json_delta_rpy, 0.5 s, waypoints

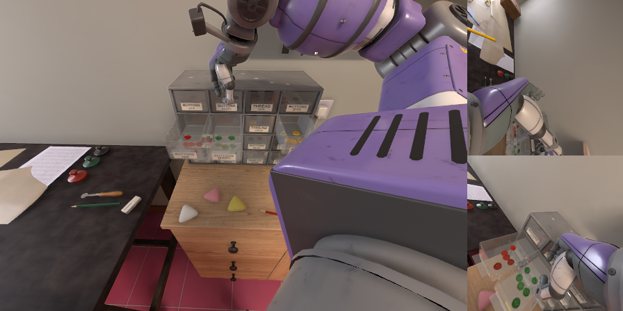R 403 -319 331, 0 0 -100, 93 -37 0, 19, tips 17 23 107, 17 70 107, 6 44 74, -10 41 66. L 315 72 598, 30 -95 10, -91 -25 34, 96, tips 15 12 123, 21 -106 124, 4 -106 125, -13 -107 122. Camera 103 -59 497, 52 -53 -67, -71 -71 0

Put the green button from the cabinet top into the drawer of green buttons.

{"right": {"position": {"x": -6.8, "y": 8.8, "z": 20.3}, "rotation": {"roll": -0.1, "pitch": 0.1, "yaw": 0.0}, "thumb": {"thumb_x": 0.1, "thumb_y": 0.1, "thumb_z": -0.7}, "index": {"index_x": -0.2, "index_y": 0.1, "index_z": -0.1}, "middle": {"middle_x": 0.0, "middle_y": 0.0, "middle_z": -0.5}, "ring": {"ring_x": 0.0, "ring_y": 0.2, "ring_z": -0.7}}}
